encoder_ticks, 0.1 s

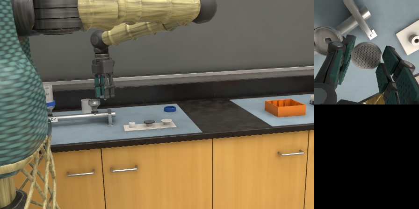R joints 92 58 74 115 85 77 103, 655 -271 1048, 0 0 -100, -71 -71 1, 45. Torso joints 845. Base. Camera -891 -430 1357, 97 -4 -23, -5 -100 -4
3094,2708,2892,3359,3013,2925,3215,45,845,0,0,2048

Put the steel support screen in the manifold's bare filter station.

3104,2655,2906,3332,3036,2938,3236,43,844,0,0,2048
